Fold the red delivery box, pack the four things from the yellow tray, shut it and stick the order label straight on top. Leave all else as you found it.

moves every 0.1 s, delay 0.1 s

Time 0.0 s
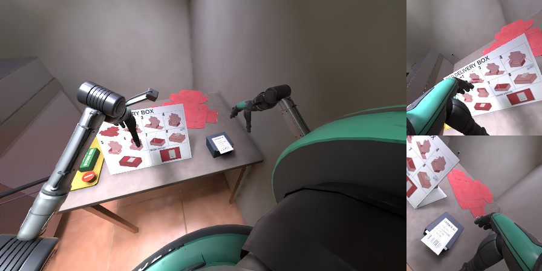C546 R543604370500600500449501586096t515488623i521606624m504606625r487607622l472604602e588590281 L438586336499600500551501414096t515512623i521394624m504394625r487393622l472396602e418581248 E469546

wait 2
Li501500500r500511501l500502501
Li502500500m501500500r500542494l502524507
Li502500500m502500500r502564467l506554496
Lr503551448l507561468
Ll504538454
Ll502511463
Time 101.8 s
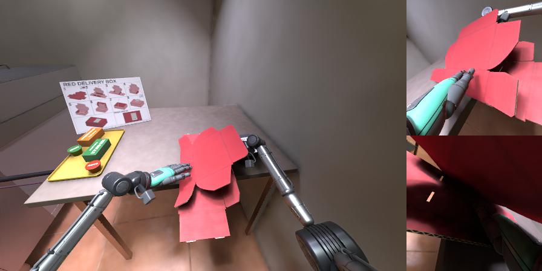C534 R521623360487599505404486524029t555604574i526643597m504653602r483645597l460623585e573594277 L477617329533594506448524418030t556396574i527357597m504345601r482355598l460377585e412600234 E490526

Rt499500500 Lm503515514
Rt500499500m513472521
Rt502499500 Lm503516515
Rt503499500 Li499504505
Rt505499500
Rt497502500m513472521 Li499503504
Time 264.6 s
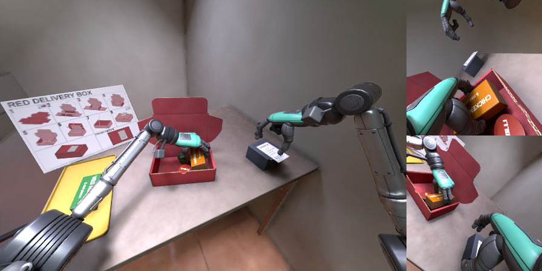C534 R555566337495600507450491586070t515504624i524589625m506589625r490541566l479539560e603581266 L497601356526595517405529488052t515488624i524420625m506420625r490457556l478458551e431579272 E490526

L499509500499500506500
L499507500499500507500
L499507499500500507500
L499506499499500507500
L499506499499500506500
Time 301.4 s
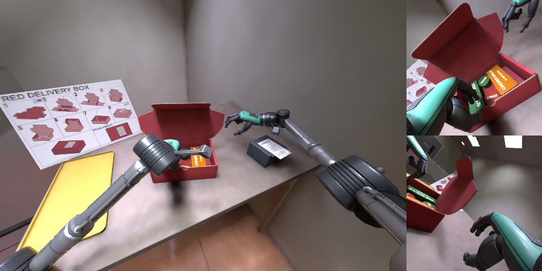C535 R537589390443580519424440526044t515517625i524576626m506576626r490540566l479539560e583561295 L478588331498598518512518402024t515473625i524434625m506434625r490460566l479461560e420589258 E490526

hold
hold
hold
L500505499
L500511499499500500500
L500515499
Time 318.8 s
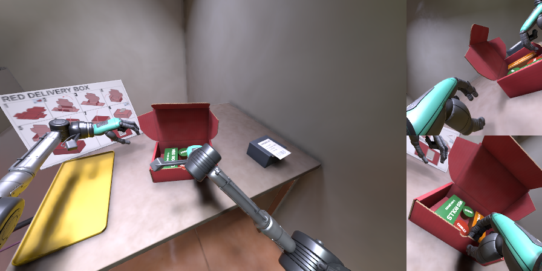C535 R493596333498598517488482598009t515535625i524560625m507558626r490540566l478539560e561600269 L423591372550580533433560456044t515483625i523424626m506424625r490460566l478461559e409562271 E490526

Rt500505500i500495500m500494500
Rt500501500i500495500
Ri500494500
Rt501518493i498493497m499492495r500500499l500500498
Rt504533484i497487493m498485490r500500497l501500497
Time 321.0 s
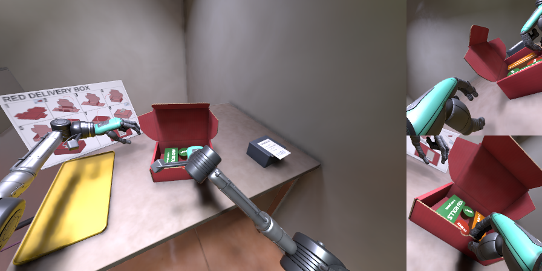C535 R493597334498598519488481597000t515541624i524552624m507552625r490542556l478542551e562600269 L426590373550580533433560456044t515483625i523424626m506424625r490460566l478461559e410563271 E490526

L521499508
L521498508500500499500
L520499508
L512500506
L505500503
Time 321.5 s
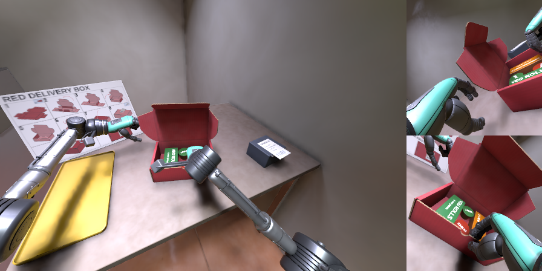C535 R493597334497598519488481597000t515541624i524552624m507552625r490542556l478542551e562600269 L436589376550580533433560456044t515483625i523424626m506424625r490460566l478461559e413565273 E490526

hold
hold
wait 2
L499502502
hold
hold
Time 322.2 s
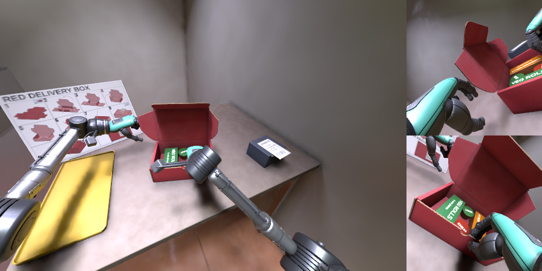C535 R493597334498598519488481597000t515541624i524552624m507552625r490542556l478542551e562600269 L436589376550580533433560456044t515483625i523424626m506424625r490460566l478461559e413565273 E490526

L500501502
hold
hold
L500500495500499500500
L501500488
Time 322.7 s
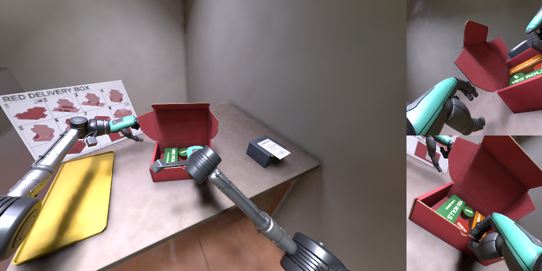C535 R493597334498598519488481597000t515541624i524552624m507552625r490542556l478542551e562600269 L436589376550580533433560456044t515483625i523424626m506424625r490460566l478461559e412566272 E490526

L501501484500499500500
L502500485500499500500e484517479
L502501485499498500500
L502501484
L503501484500499500500
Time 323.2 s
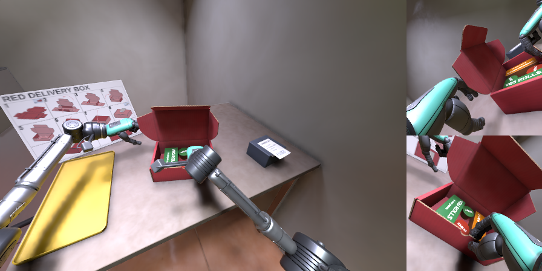C535 R493597334498598519488481597000t515541624i524552624m507552625r490542556l478542551e562600269 L437589368549580534434560454044t515483625i523424626m506424625r490460566l478461559e405575261 E490526

L503501485500498500500i501500500
L505503485500496500500
L506503486500495500500
R500512500 L508503487500495500500
L511503488500495500500
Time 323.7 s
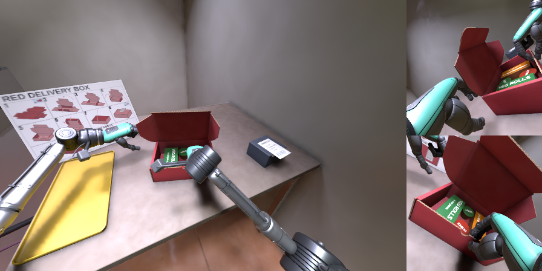C535 R493597334498598519488481597000t515541624i524552624m507552625r490542556l478542551e562600269 L439590360547580537437560450044t515483625i523423626m506424625r490460566l478461559e400581250 E490526

L513501490
L516500493500498500500
L517499497
L518500500
L517500503i502499500
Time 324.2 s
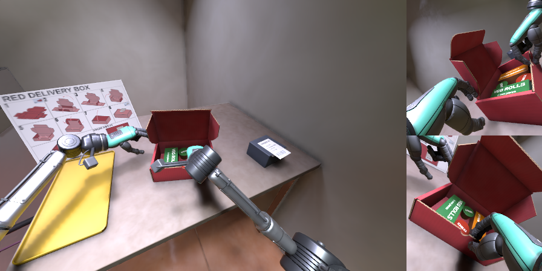C535 R493597334498598519488481597000t515541624i524552624m507552625r490542556l478542551e562600269 L446590356545580540440560447043t515483625i523425625m506424625r490460566l478461559e399584246 E490526

L515500504i502498500
L510500504
L506501503i501497500m501498500
L504501503
Li500498500m501495501
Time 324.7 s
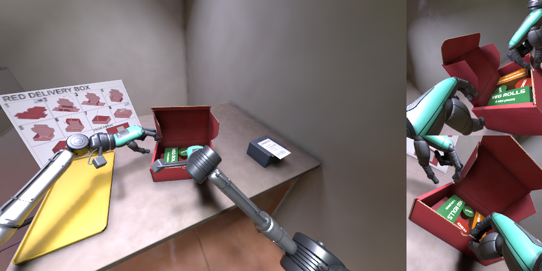C535 R493597334498598519488481597000t515541624i524552624m507552625r490542556l478542551e562600269 L450589357545580540440560447042t515483625i525424625m505427625r490460566l478461559e400584247 E490526

Lm501494501
Li499498500
R500511500t504531484i497486493m498484491 L501501502i499499500m502493501
R500506500t501511496i499495498m499494497 L494501501500501500500
R501502500t500499500i499500500m501500500 L485501501m502493501
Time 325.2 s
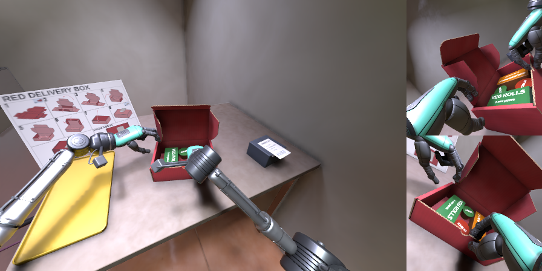C535 R493597334498598519488481598000t515541624i526552624m506552625r490542556l478542551e562600269 L450589357545580540440560447044t515483625i524422625m506425625r490460566l478461559e400584247 E490526

R500500500499499500500i498501500m501501500 L479498504i500501500
R500499499t499498500i499502500m500501500 L478495507m499501500
Rt500499500i500502500m500502500 L484487509498499502500m499504500
R501499499t500495500i500506500m500507499r500499502l500499501 L489479509496496503500
R500495500t500489500i500512500m499514499r500497503l500500503 L496469510493491506500
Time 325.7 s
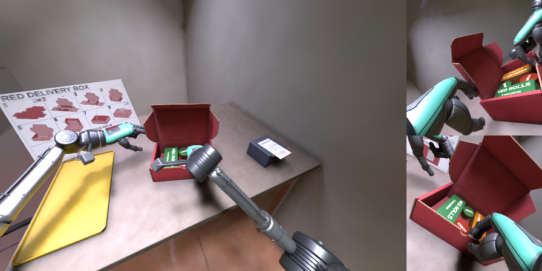C535 R493596333498598518487482598003t515538624i524556625m507555626r490542556l478542551e562600269 L441586359544581539440559446045t515483625i524424625m507422626r490460566l478461559e398580249 E490526

R501490500t500484500i500516500m499516499r500499506l500499503 L502461510492487507500
R503481502500499500500t500484500i499516500m499516500r500499504l501498506 L506456511491486508500e491467517
R509475504501496500500m500509500r500500503 L507458510491486508500
R519474510502491501500r500500502l500500503 L505467508493489506500
R530477515504486502500r500500502l500500502 L503480505496492504500
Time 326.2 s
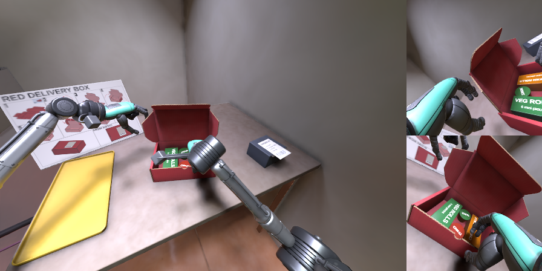C535 R495588335497598518484481597042t515519624i523576625m506576625r490540562l479539558e563598273 L442567365525591534448542426045t515483625i524424625m507423626r490460566l478461559e395565258 E490526

R536478518505483503500r500500502 L502491502
R538479518506482503500r500500502
R538479519506481503500r500500502
R538479519506481503500
R538480520505482504500
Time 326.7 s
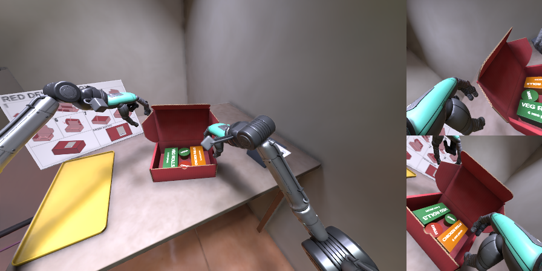C535 R511578343487596524459473587044t515518624i523576625m506576625r490540565l478539559e577595271 L442563365521592533450539423045t515483625i524424625m507423626r490460566l478461559e396564259 E490526

R538481520505482504500 L500500500
R535481522505483503500
R529482525505484502500
R517485532504488502500
R505488540502493502500
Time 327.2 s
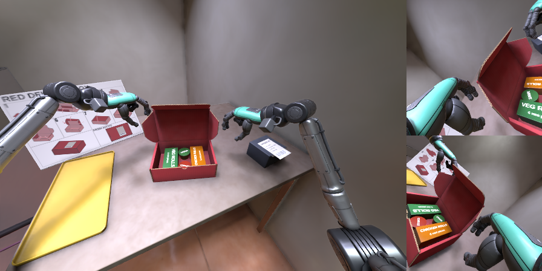C535 R530568356473593526435462566044t515518624i523576625m506576625r490540566l478539559e587587275 L442563365521592533450539423045t515483625i524424625m507423626r490460566l478461559e396564259 E490526

R493491547501497501500
R487493547
R489496531
R495498512
R499500501
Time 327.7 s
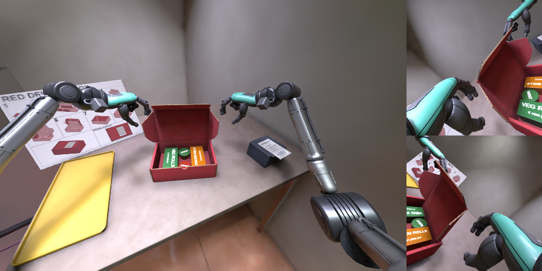C535 R527564375471592526432461562044t515518624i523576625m506576625r490540566l478539559e581579286 L442563365521592533450539423045t515483625i524424625m507423626r490460566l478461559e396564259 E490526

hold
hold
hold
hold
R500501500 L500499499
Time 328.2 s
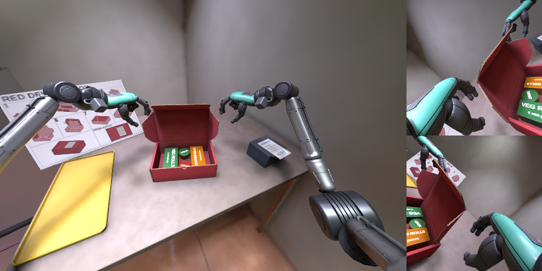C535 R527564376471592526432461562044t515518624i523576625m506576625r490540566l478539559e580579286 L442563365521592533450539423045t515483625i524424625m507423626r490460566l478461559e396564259 E490526

hold
L500499499
hold
hold
R491498499 L504499501
R482497498 L508499502
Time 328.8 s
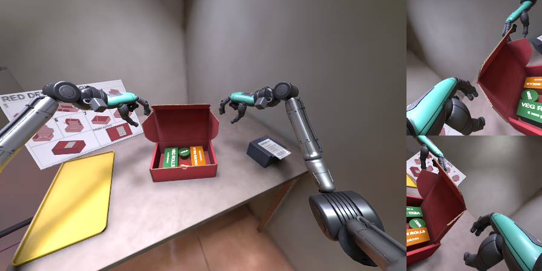C535 R526564376471592526432461562044t515518624i523576625m506576625r490540566l478539559e580579286 L443563365521592533450539423045t515483625i524424625m507423626r490460566l478461559e396564259 E490526

R477497497 L510499502
R477497497 L510500502
R478497497 L510499502
R479497498 L510499502
R487498499 L506499502
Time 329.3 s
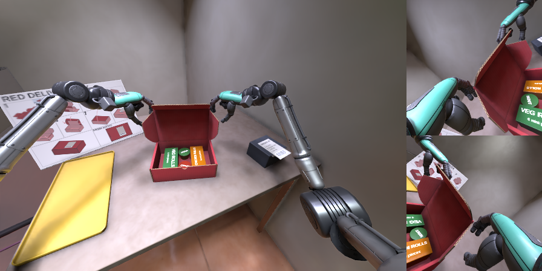C535 R514563374471592526432461562044t515518624i523576625m506576625r490540566l478539559e575579289 L448563367521592533450539423045t515483625i524424625m507423626r490460566l478461559e398564261 E490526

R495499499
L500499500
hold
R500499500
hold
R497499499500501500500 L503500499499500500500
R491500496 L510500497
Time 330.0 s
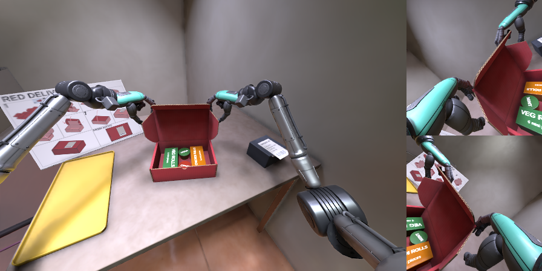C535 R513563374471592527433461563044t515518624i523576625m506576625r490540566l478539559e574579289 L448562367521592533450539423045t515483625i524424625m507423626r490460566l478461559e398564262 E490526

R486500493500503500500 L515500496500498500500
R485500491500505500500 L517500495500495500500
R486499490500506500500 L516500494500493500500
R487500491500506500500 L516501494501494500500
R491502490502504501500 L512502493502496499500t502498499
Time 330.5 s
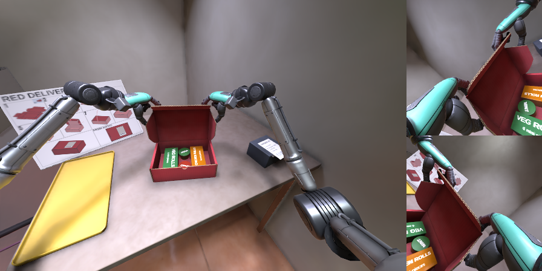C535 R506563371473592529437461567045t514516624i523576625m506576625r490540566l478539559e572581288 L455563365519592534456539419046t514485625i524424625m507423626r490460566l478461559e399565262 E490526

R496504487503501503500 L507505489504499498500t502497499
R500506485504500504500t502501501 L503506485505500497500
R502507484505499505500t503501501 L502507483506501497500t503497500
R503508484506498505500 L502507484507502496500
R503509484506498505500t504502500 L501508484507502496500
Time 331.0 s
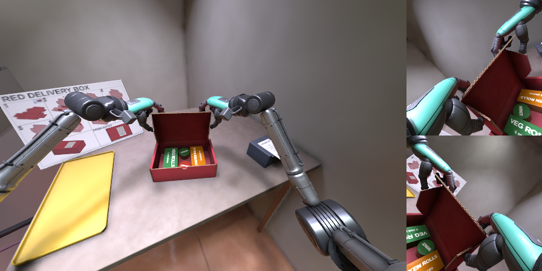C535 R505565364468588535441452565045t513517625i523576625m506576625r490540566l478539559e575589280 L458565359522588542458547422044t514482624i524423625m507423626r490460566l478461559e395571254 E490526

R503509485506498506500e506519475 L500509485507502496500t504499500
R504510485507498507500i500499501 L500510485508502495500
R504510486507497507500 L500511485508503495500i500502500
R504511487506496506500 L500512486508505495500
R503512488505494505500i501499500 L500512488506507496500t502500500e489499480
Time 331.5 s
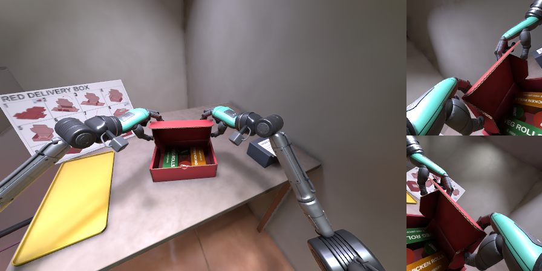C535 R507570357457579544444439556044t515518625i523577626m506576625r490540566l478539559e579597266 L459570351531579552460561432044t515482624i524422625m507423626r490460566l478461559e391576242 E490526

R503513490503492504500 L500514489504508497500t502500501e488494485
R502514491502490503500i501498500 L500514491503509498500t502501501i499503501e490493488
R502515492501489503500t502500500 L500515492502510498500
R502515492502490503500i500498499 L500515492502511498500t501500500i499503500
R502516493502490502500t501500499 L499516493502511498500
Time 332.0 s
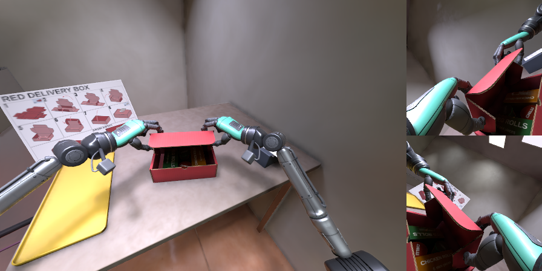C535 R508576352445574540441432544044t516517625i525576626m506576625r490540566l478539559e585598259 L459576346543574552453567443045t516483625i523423626m507423626r490460566l478461559e386574236 E490526

R502512495501492502500i499499499 L499512495502508498500t500499500
Rt500501500 L500506497i500502499
hold
Rt500502500
Lt500498500i501503500
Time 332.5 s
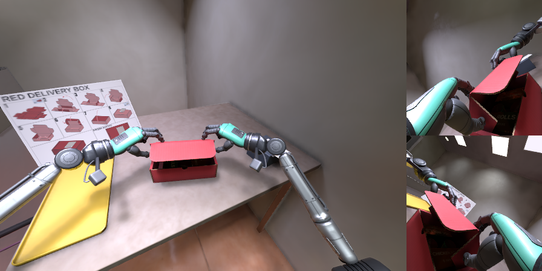C535 R508580350440572536439430537044t516517624i524576625m506576625r490540566l478539559e586598258 L459580344549572549449569449045t515483625i523423625m507423626r490460566l478461559e388576234 E490526

Rt500502500
Rt500502500
Ri500499500
Ri500499501 Lt500498499
Rt500503500
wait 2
R507493501
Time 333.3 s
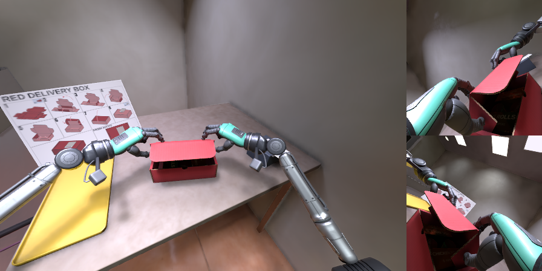C535 R508580350440572536439431537044t515517624i524576626m506576625r490540566l478539559e586598258 L459580344549572549449569449045t515483624i524423626m507423626r490460566l478461559e388576234 E490526

R514484501 Li500504499
R513470501t500502500i500500499
R506462500499500499500t500499500i500501500
R496466497496504497500i500501500 Lt501497500
R487477494493508495500
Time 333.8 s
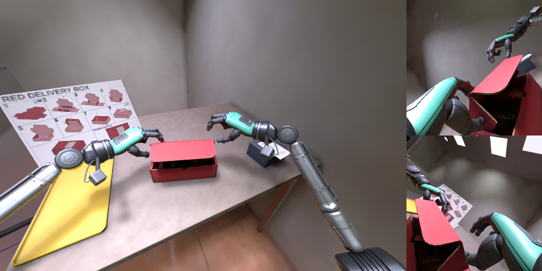C535 R512568351441573535438431539042t515519624i524576626m506576625r490540566l478539559e588595262 L459580344549572549449569449045t515483624i524424625m507423626r490460566l478461559e388576234 E490526

R481488492491512494500
R478495492490514494500e487497516
R476499491489514493500e481499518
R476499491489514493500
R476499491489515493500 Lt501497501
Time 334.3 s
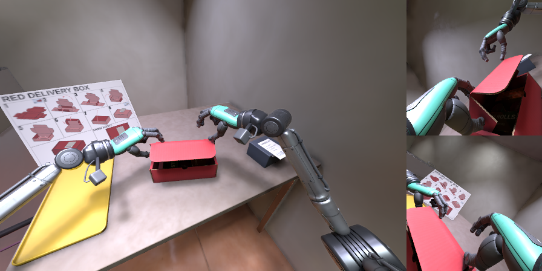C535 R501564346460586532443449565043t515518624i524576626m506576625r490540566l478539559e583591273 L459580344549572549449569448044t515483624i524424625m507423626r490460566l478461559e388576234 E490526

R476499492489515493500 Li500504500
R476498492489515492500
R476499492489514492500
R476499492489514493500
R477500492489514493500 Lt500498499
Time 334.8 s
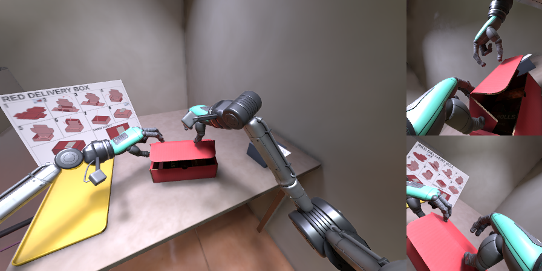C535 R490564342479595522458470586043t515518624i524576626m506576625r490540566l478539559e566585286 L459580344549572549449569448044t515482625i524424625m507423626r490460566l478461559e388576234 E490526

R477499492489514492500
R476499492489514492500e470473522
R477501493490514493500e477469521
R481502494491513494500e481472516
R485504494494510495500e483481510
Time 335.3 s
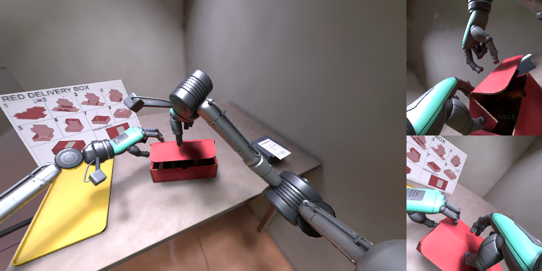C535 R479565337495600508479491597043t515518624i524576626m506576625r490540566l478539559e552572296 L459580344549572549449569449044t515483624i524424625m507423626r490460566l478461559e388576234 E490526

R488506495497507497500e489488506
R493510496501505498500e498496502
R496511497504502500500e506500500
R499513498506501501500 Li499503500
R501513498506500501500
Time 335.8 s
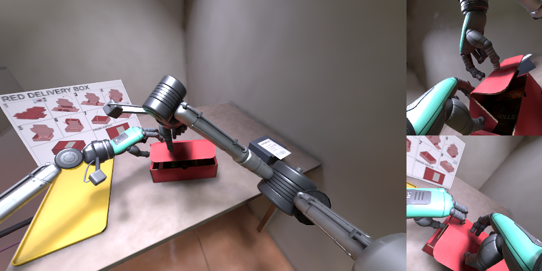C535 R476570336499599510487489599043t515518624i524576626m506576625r490540566l478539559e551570297 L459580344549572549449569449044t515483624i524424625m507423626r490460566l478461559e388576234 E490526

R500508499504500501500
R500503499t500499500
hold
hold
L492496500t501500500i500499500m499498500
L484495503499500501500t502506500i500492500m499492500
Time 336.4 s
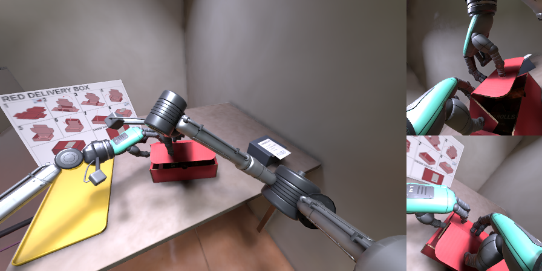C535 R476572335498599514487486598044t515517624i524576626m506576625r490540566l478539559e553572296 L459580344549572549449569449044t515483624i523425626m507423626r490460566l478461559e388576234 E490526

R500500500 L478498514497500503500t502509500i501490500m500491500
L477503528495500505500t500508500
R500501501501500500500 L479509538494500506500
R500502501503500500500 L482514543494499507500e516493537
R501503500506500501500 L492522541495499505500e520496536
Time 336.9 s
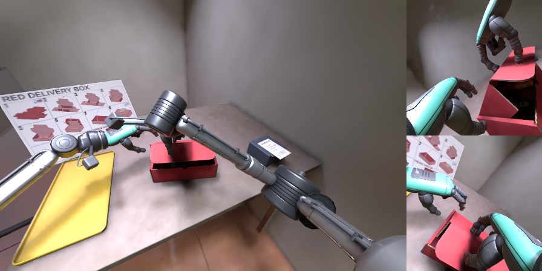C535 R475572336498599515487485598044t515517624i524576626m506576625r490540566l478539559e553572296 L448582356544579543445562444061t516491624i524415626m507414626r490460566l478461559e392574246 E490526

R501504500510500501500 L501527537497499503500
R501507500513500501500 L508530527
R500509500515500502500 L510528517
R500508500512500502500t499501500 L510525507
R500505500507500501500 L509521500
